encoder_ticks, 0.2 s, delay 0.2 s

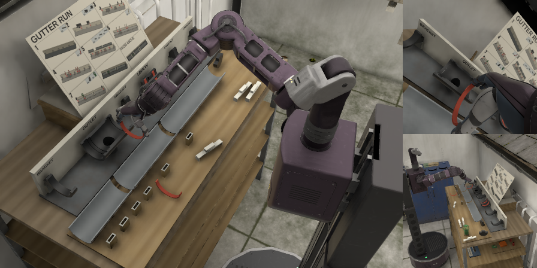R joints 114 30 -125 103 65 -63 98, 565 -114 150, 0 0 -100, 96 -28 0, 81, tips 11 -12 102, 18 91 103, 3 96 101, -10 97 98, -24 94 81. Torso joints 677. Base. Camera 127 654 1116, 18 -63 -75, -96 -29 2
3341,2390,620,3216,2789,1333,3157,81,11,-12,102,18,91,103,3,96,101,-10,97,98,-24,94,81,677,0,0,2048

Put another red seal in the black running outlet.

3269,2392,647,2990,2839,1414,2955,81,11,-11,102,18,90,103,4,97,102,-11,97,98,-24,94,82,676,0,0,2048
